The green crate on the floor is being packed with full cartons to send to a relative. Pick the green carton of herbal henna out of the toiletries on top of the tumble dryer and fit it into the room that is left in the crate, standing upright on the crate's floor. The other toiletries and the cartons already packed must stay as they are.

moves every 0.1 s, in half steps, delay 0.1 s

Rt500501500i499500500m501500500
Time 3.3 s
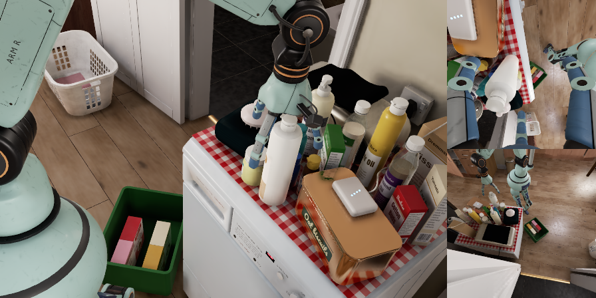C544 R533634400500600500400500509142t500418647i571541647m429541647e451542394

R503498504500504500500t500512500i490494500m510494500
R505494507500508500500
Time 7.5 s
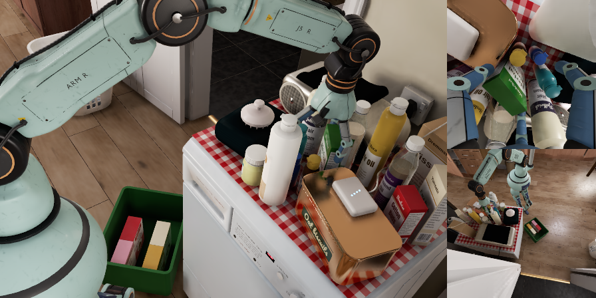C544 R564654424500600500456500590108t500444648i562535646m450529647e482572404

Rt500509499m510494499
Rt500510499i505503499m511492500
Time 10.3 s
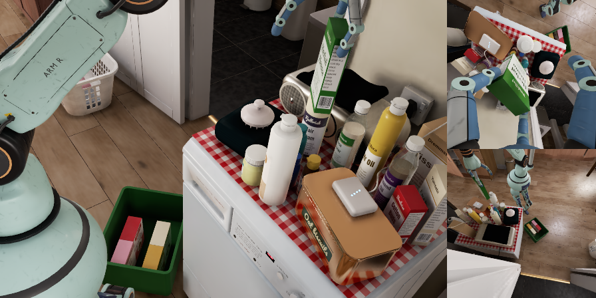C544 R549587419500600500456500590112t500452648i576544642m454532648e471557399

R488504514502500501500
R474508529
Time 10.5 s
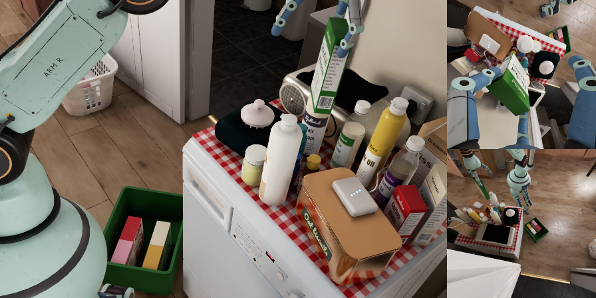C544 R549588419500600500456500590112t500452648i576544642m454532648e471557399

R456514547502500501500
R442520560504500500500
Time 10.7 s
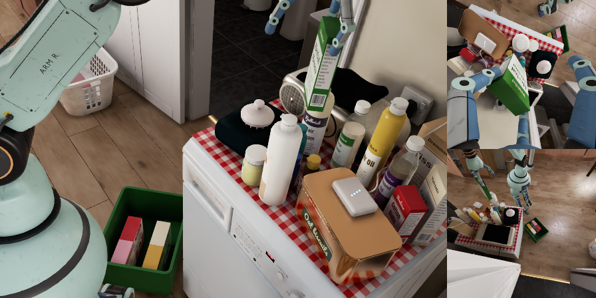C544 R545589423500600501456499590112t500452648i576544642m454532648e467555400

R432528566504500500500
R423534571504500502500
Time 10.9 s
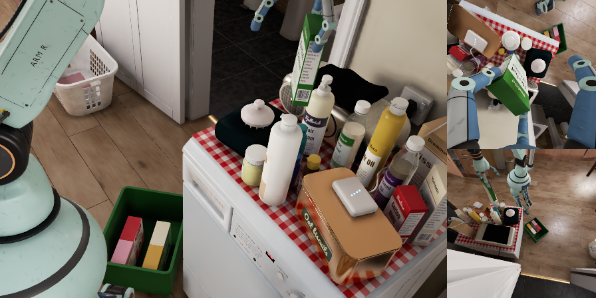C544 R539592430500600502456498590112t500452648i576544642m454532648e460550402

R422540570504500502500
R422542565504500502500
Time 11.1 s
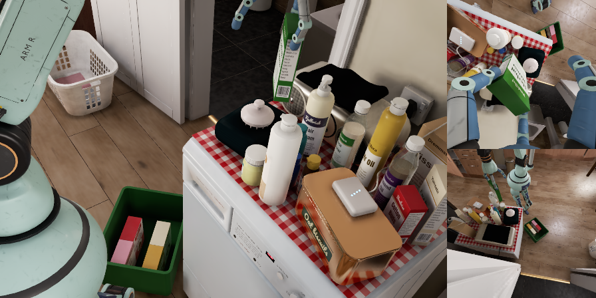C544 R530596437499600503456497590112t500452648i576544642m454532648e452545404

R421548563503502504500
R422552561503502504500
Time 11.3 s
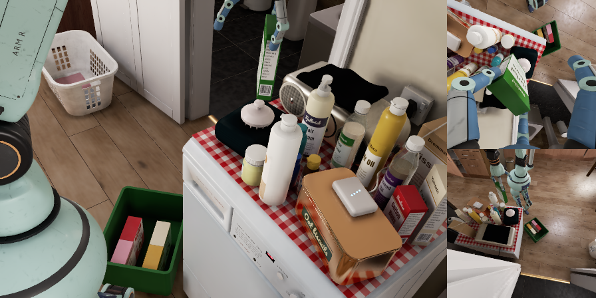C544 R521601444498600504456495590112t500452648i576544642m454532648e445542405

R423556557503500504500
R426560552503500504500
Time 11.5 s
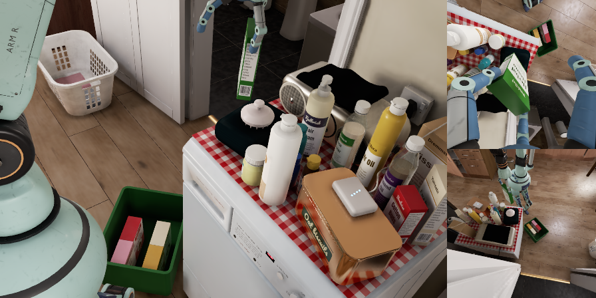C544 R513607451497600505457494590112t500452648i576544642m454532648e440540406

R428564548501502503500
R429568547501502503500
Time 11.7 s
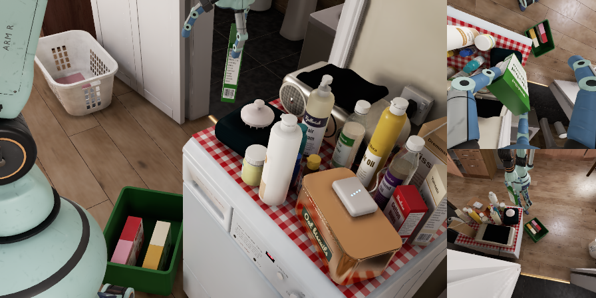C544 R505614456496600506457493590112t500452648i576544642m454532648e436539406

R432574546
R434578545
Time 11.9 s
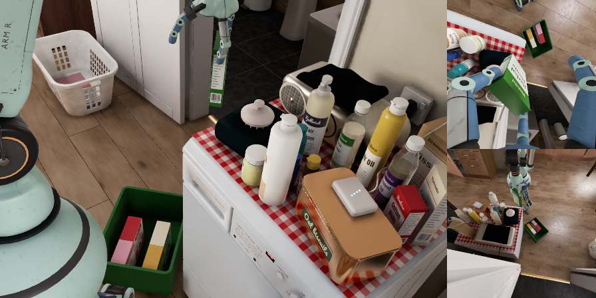C544 R497622461495600506458493590112t500452648i576544642m454532648e433538407

R436582541501502503500
R441582537
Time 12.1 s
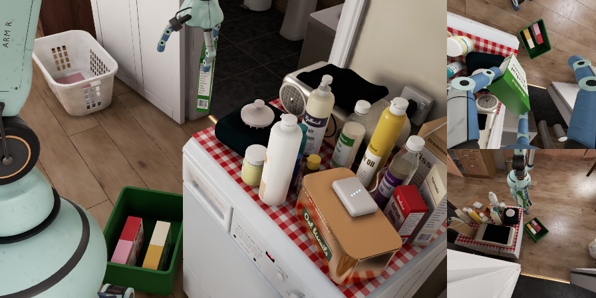C544 R489631466495600506458493590112t500452648i576544642m454532648e431538409

R444586534
R445590533
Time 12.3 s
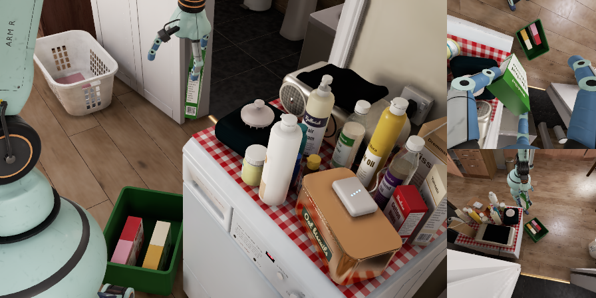C544 R483640470494600506459492591112t500452648i576544642m454532648e431539411

R449592530
R451594529500502500500
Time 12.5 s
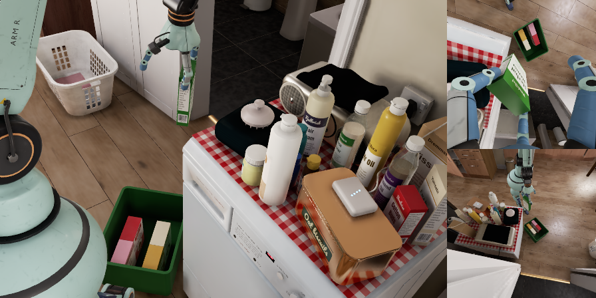C544 R477650474494600506459492591112t500452648i576544642m454532648e431541415

R455596526
R456598525
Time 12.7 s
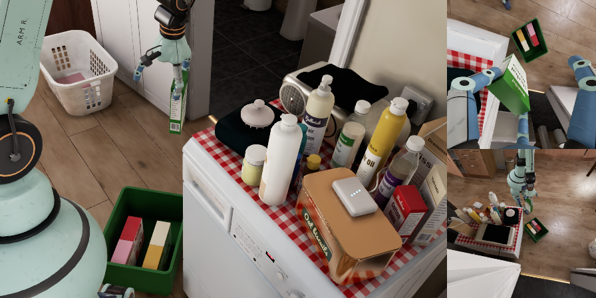C544 R472661477494600506459493591112t500452648i576544642m454532648e432543419

R460598522501500498500
R461600518499502497500
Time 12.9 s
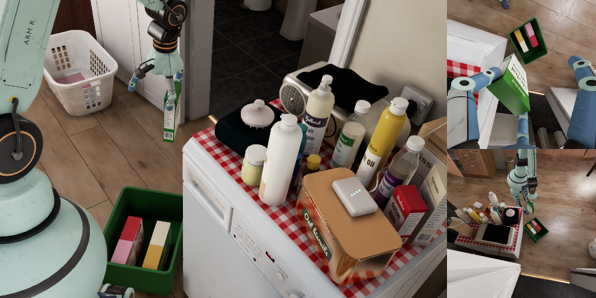C544 R467672479494600505459493591112t500452648i576544642m454532648e434547425

R464600518
R466602518
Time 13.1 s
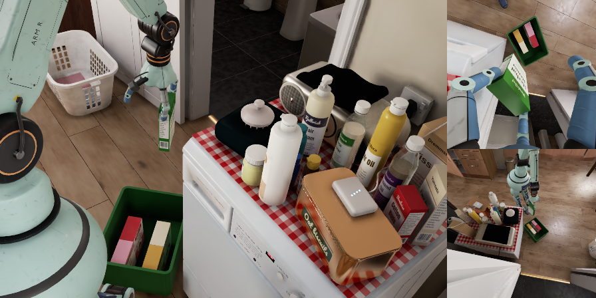C544 R463683481495600505460494591112t500452648i576544642m454532648e435552432

R467604517498500499500
R468606515
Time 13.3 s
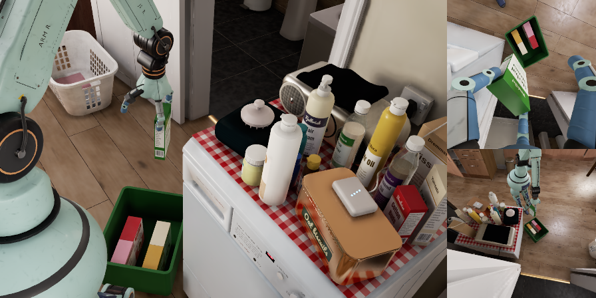C544 R459695483495600504460494591112t500452648i576544642m454532648e437558438

R470604514499502497500
R473606513
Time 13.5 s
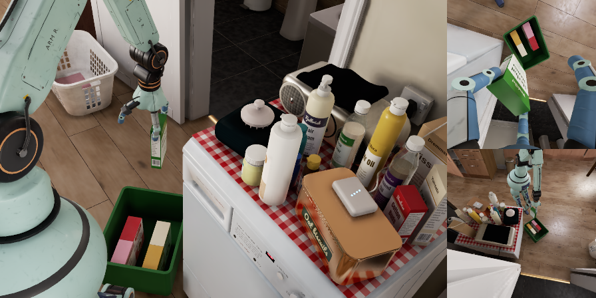C544 R456706485496600503460495592112t500452648i576544642m454532648e438565445

R473604513
R473606513499502497500
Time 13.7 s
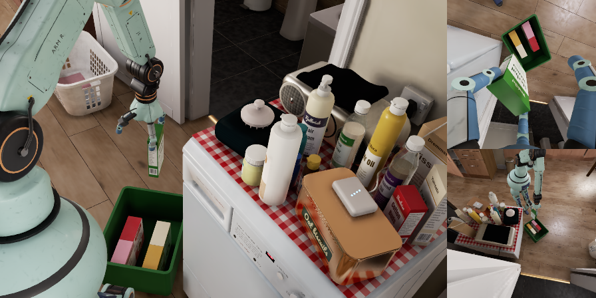C544 R453718486497600503461496592112t500452648i576544642m454532648e438574452

R474604511
R474606511
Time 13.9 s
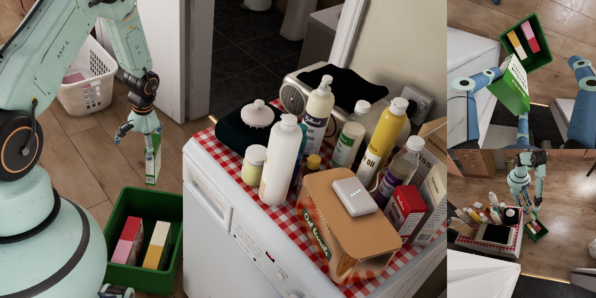C544 R450730488497600502461497592112t500452648i576544642m454532648e438583458

R474606511501500498500
R474608511499500497500
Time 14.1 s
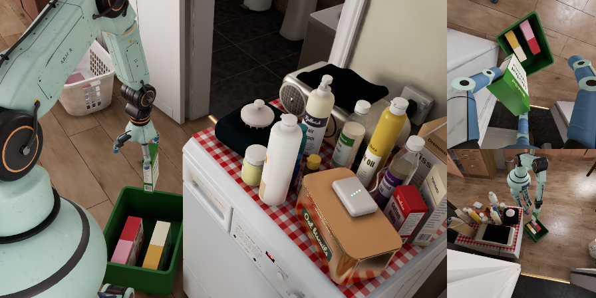C544 R447741489498600502461497592112t500452648i576544642m454532648e438593462

R474606511
R473604513501502498500
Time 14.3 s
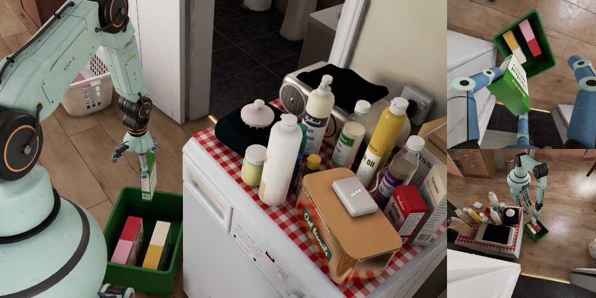C544 R444754490499600501461498592112t500452648i576544642m454532648e436605466

R474606511501502498500
R474606511
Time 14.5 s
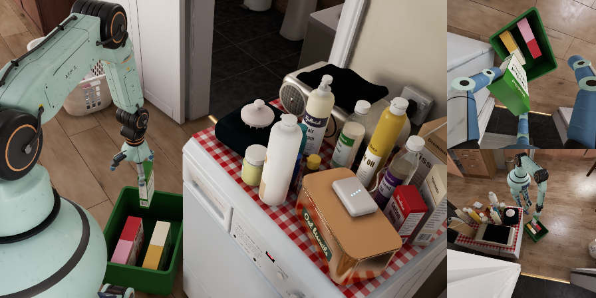C544 R441765491499600501462498593112t500452648i576544642m454532648e435616469

R474608511
R474608511501502498500
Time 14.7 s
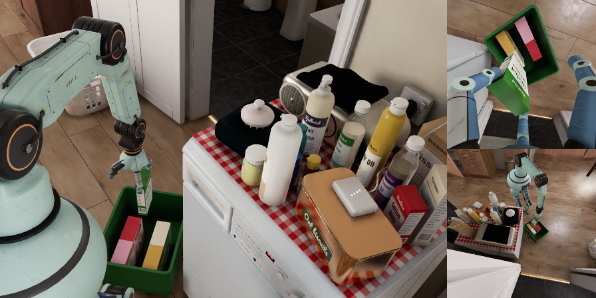C544 R438777492499600501462499593112t500452648i576544642m454532648e432628470

R476606512499502497500
R476604512
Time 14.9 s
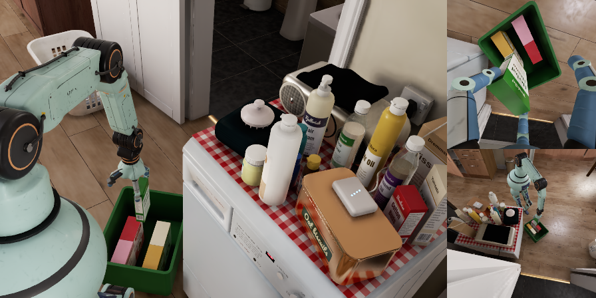C544 R436789494500600501463499593112t500452648i576544642m454532648e430640469

R477596511
R480586508
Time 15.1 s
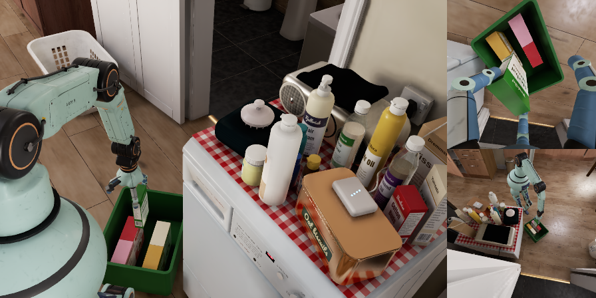C544 R433800495500600500463500593112t500452648i576544642m454532648e427653466

R483566507
R488542505
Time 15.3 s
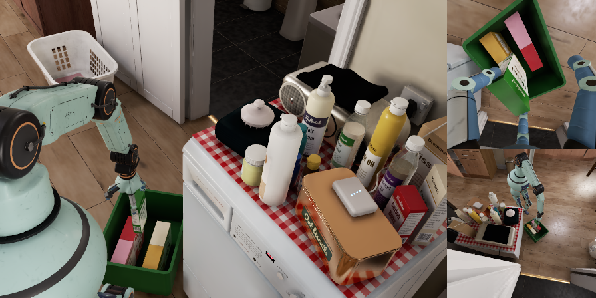C544 R431809495500600500463500593112t500452648i576544642m454532648e424665462

R496520503
hold
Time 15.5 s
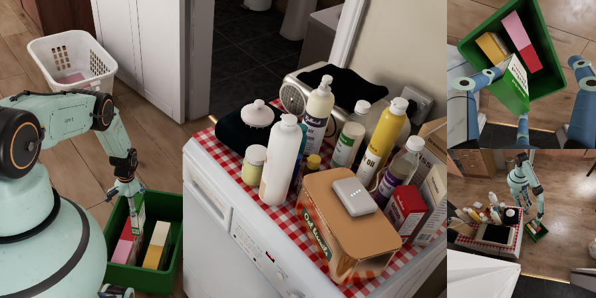C544 R430813496500600500463500593112t500452648i576544642m454532648e423671459

hold
hold
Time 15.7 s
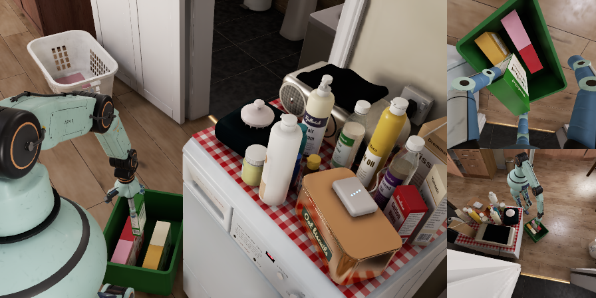C544 R430813496500600500463500593112t500452648i576544642m454532648e423672458

hold
R500500500
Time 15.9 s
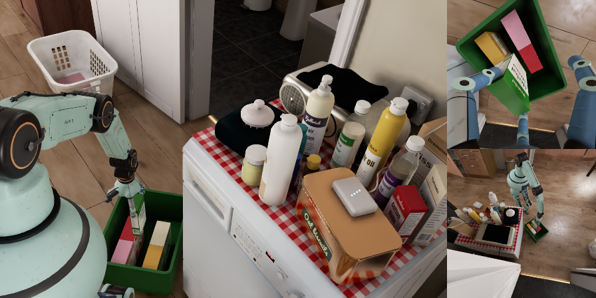C544 R430813496500600501463500593112t500452648i576544642m454532648e423672458

R499508497
R500518496498500499500e496520494
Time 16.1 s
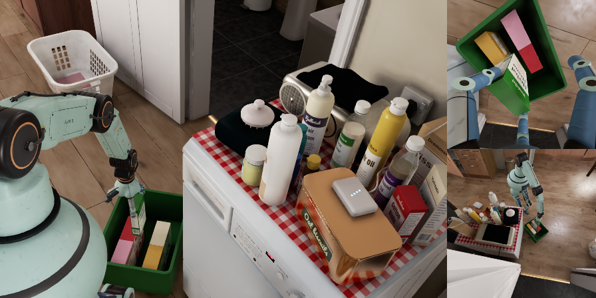C544 R430813496500600501463500593112t500452648i576544642m454532648e423672458

R500528496e497530492
R499536493e497540492
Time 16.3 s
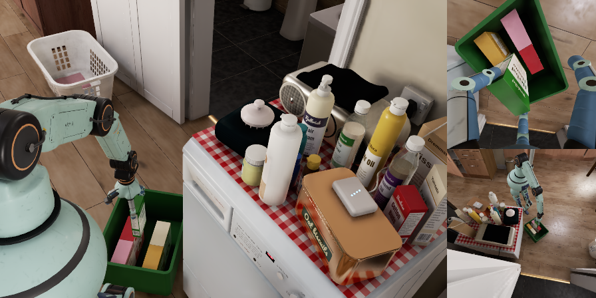C544 R430817495501600499463501593112t500452648i576544642m454532648e422674457

R500536504e498542490
R501550503e497558483
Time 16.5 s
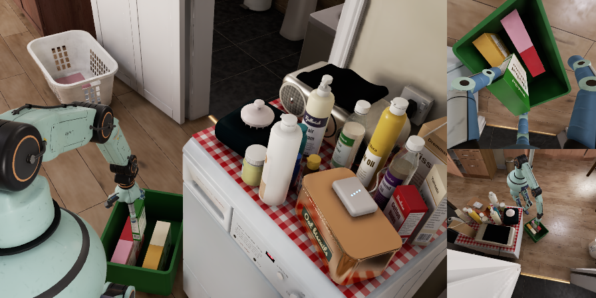C544 R430820495501600500463500593112t500452648i576544642m454532648e422679456

R499552502e496562482
R501542503e497550489
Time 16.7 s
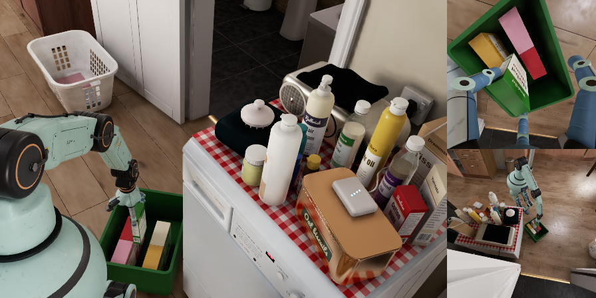C544 R430826495501600499463501593112t500452648i576544642m454532648e422686454

R500538504e499542493
R501538503e498542495
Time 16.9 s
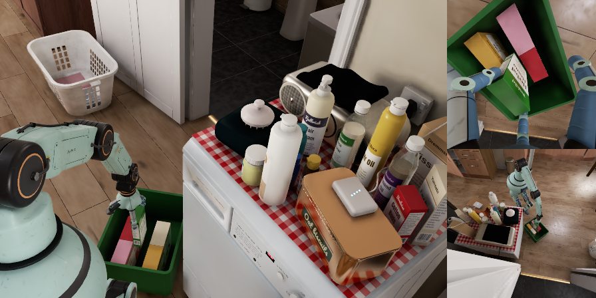C544 R430831495501600500463501593112t500452648i576544642m454532648e422692453

R499538502e500542496
R501538503e500542496
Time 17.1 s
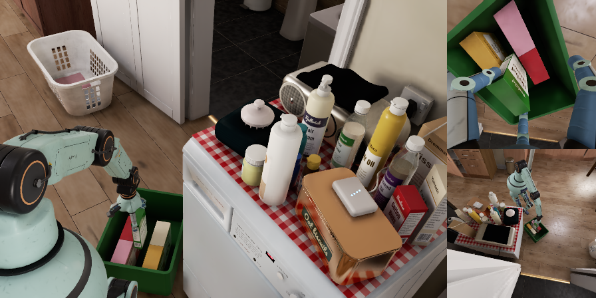C544 R430835495501600500463501593112t500452648i576544642m454532648e421697452

R501544503e498546495
R500544500e499546497
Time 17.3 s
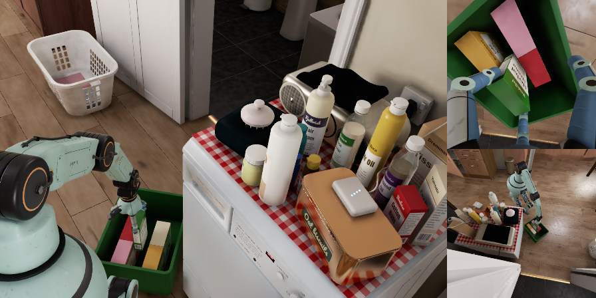C544 R430840495501600500463501593112t500452648i576544642m454532648e421701451

R500540500e499540502
R499540502e501538503
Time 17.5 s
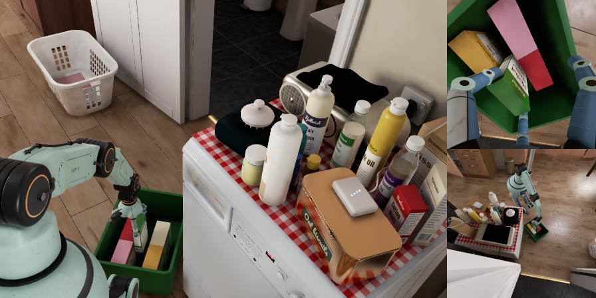C544 R430844495501600500463501593112t500452648i576544642m454532648e421707451

R500546500e500546500
R500542500e502538505
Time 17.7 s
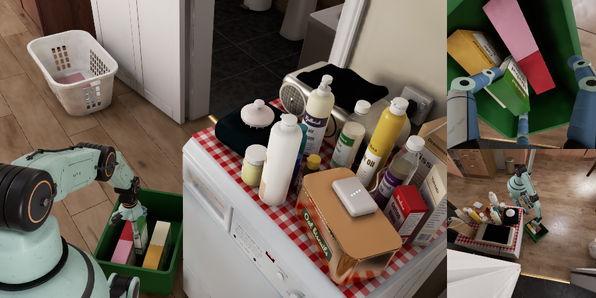C544 R430849496501600500463500593112t500452648i576544642m454532648e421711451

R501540503e501536507
R501544503e502538510
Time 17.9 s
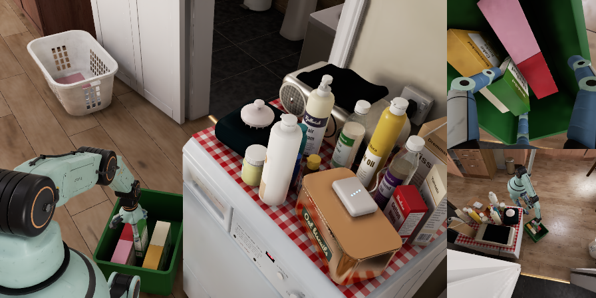C544 R430853496501600500463500593112t500452648i576544642m454532648e421715451

R500544500e502534514
R500542500e503532517
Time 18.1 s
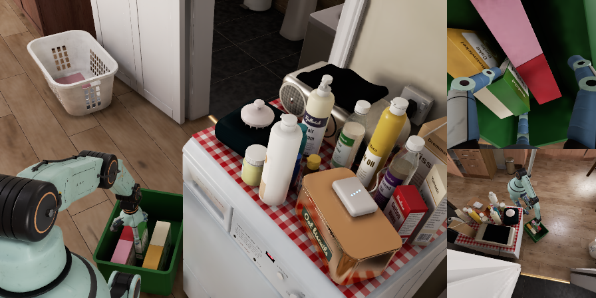C544 R430859496501600500463500593112t500452648i576544642m454532648e421720452

R499540502e502530519
R500534500e503522524
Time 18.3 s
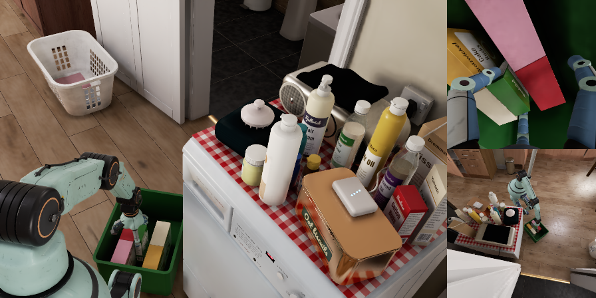C544 R430863496501600500463500593112t500452648i576544642m454532648e422724454

R501524503e505508530
R502514501e503504520
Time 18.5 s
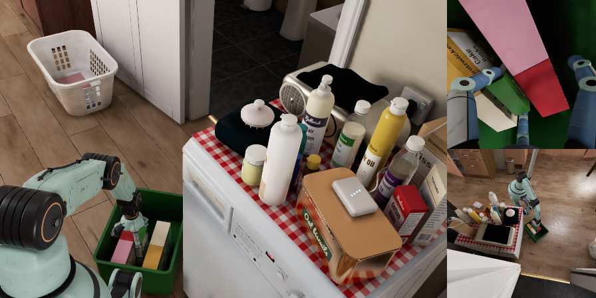C544 R430867496501600500463500593112t500452648i576544642m454532648e422726456

hold
hold
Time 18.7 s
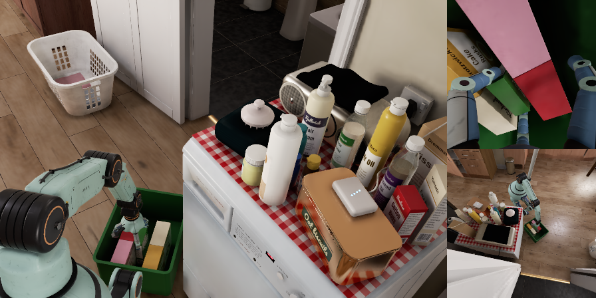C544 R430868496501600500463500593112t500452648i576544642m454532648e422727459

hold
R498502499
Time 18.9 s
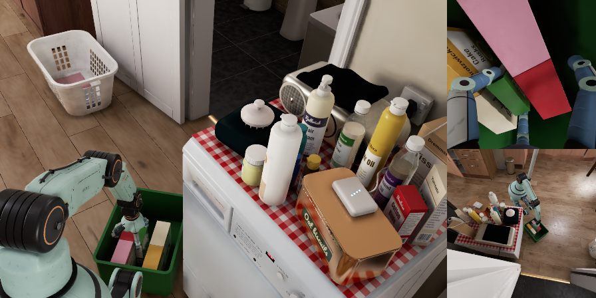C544 R430868496501600500463500593112t500452648i576544642m454532648e423727459

hold
hold
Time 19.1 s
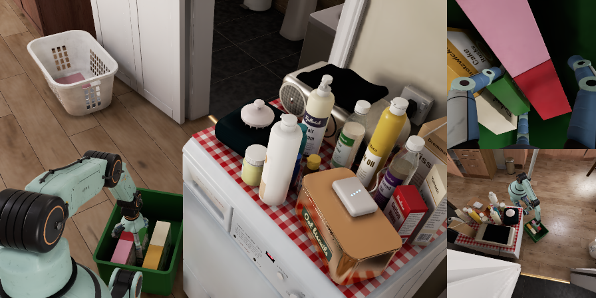C544 R430868496501600500463500593112t500452648i576544642m454532648e422727459

R500506500
R500510500
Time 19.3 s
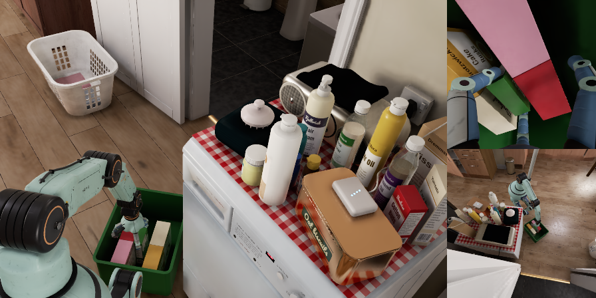C544 R430868496501600500463500593112t500452648i576544642m454532648e422727459

R500510500
R502508501
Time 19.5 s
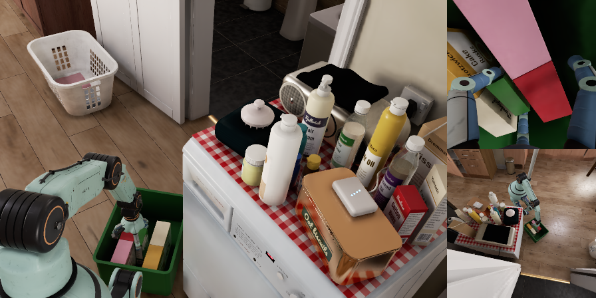C544 R430869496501600500463500593112t500452648i576544642m454532648e422728458

R500498500
R500498500
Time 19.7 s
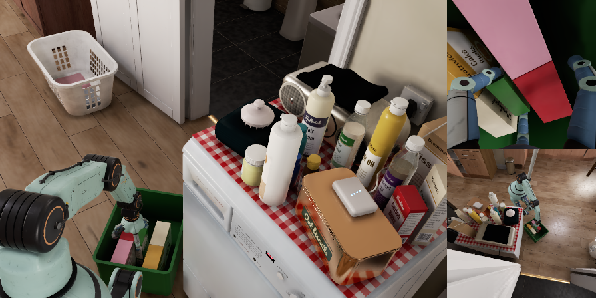C544 R430869496501600500463501593112t500452648i576544642m454532648e422729458

hold
hold
